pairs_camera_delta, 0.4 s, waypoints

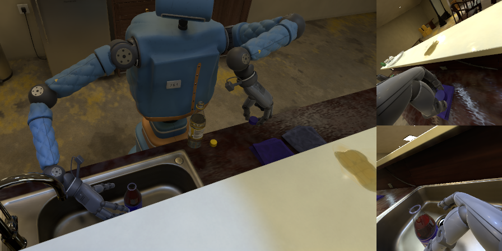R -250 257 983, 63 20 75, 49 66 -58, 96, tips 17 -12 122, 29 101 125, 6 105 124, -18 104 121. L 224 -23 955, -10 70 71, -93 -31 18, 21, tips 17 -27 123, 25 -66 125, 6 -64 125, -13 -42 57. Camera 923, 10 -70 -71

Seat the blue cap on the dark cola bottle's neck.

R: position x=+32 y=+9 z=+38 rotation rx=-0.1 ry=+0.0 rz=+0.0 grip=-18 thumb thumb_x=+0 thumb_y=+12 thumb_z=+2 index index_x=-1 index_y=-8 index_z=+0 middle middle_x=+0 middle_y=-12 middle_z=+0 ring ring_x=+1 ring_y=-11 ring_z=+0 | L: position x=-1 y=+1 z=+0 rotation rx=+0.0 ry=+0.2 rz=+0.0 grip=-14 thumb thumb_x=+3 thumb_y=-27 thumb_z=-10 index index_x=-1 index_y=+17 index_z=-5 middle middle_x=+0 middle_y=+13 middle_z=-6 ring ring_x=+0 ring_y=+1 ring_z=+0
